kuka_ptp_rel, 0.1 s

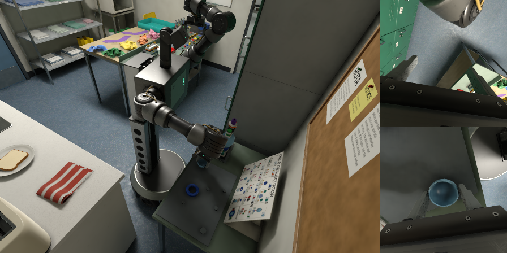R joints 92 17 -127 119 -56 -15 117, 391 -158 792, 0 0 -100, -94 34 0, 65. L joints 140 -11 16 126 83 81 -161, 75 380 1361, -6 14 -99, -99 -12 4, 110. Torso joints 729. Base. Camera 484 -893 1807, -19 69 -69, 93 35 9

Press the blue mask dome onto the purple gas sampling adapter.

R: PTP_REL {A1 0.05, A2 0.01, A3 0.03, A4 0.01, A5 -0.03, A6 0.06, A7 0.00}
R: GRIP(30.5)
